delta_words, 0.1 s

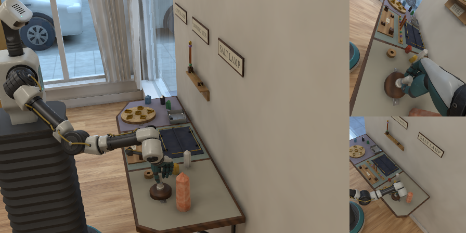R -107 965 1375, 0 100 0, 26 0 97, 22, tips 15 28 124, 21 65 125, 4 65 125, -13 65 122, -28 68 109. Base. Camera 1049, -2 44 90, 100 4 0

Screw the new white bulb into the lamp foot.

R left 1 up 1 away 1 ccw 7 close 7t500502500i500495500m500495500r500496500l500495500 B500500500
